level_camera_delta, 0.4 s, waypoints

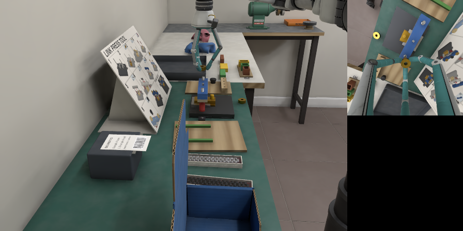R 100 343 1128, 0 100 0, -99 0 16, 23, tips 0 -16 199, 16 10 199, -16 10 199. Base. Camera 480, -1 43 90, 100 2 0

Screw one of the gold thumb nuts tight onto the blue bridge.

R502514495499497499486t500518493i477485490m524485489 B500500500
